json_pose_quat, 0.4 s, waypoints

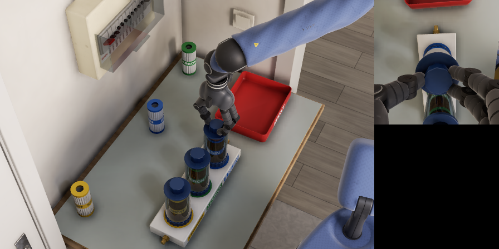R 632 -34 1084, 0 0 -100, -93 -37 0, 32, tips 0 -27 176, 15 27 177, -15 26 177. Camera -287 648 2472, 54 -34 -77, -55 -84 -1
{"arm": {"position": [0.632, -0.034, 1.084], "rotation": [0.000, 0.828, -0.561, 0.002], "gripper": 0.032, "thumb": [0.000, -0.027, 0.176], "index": [0.015, 0.027, 0.177], "middle": [-0.015, 0.026, 0.177]}}

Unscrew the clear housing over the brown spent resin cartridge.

{"arm": {"position": [0.630, -0.033, 1.085], "rotation": [0.000, 0.982, -0.190, 0.003], "gripper": 0.017, "thumb": [0.000, 0.003, 0.163], "index": [0.015, 0.004, 0.169], "middle": [-0.015, 0.004, 0.169]}}
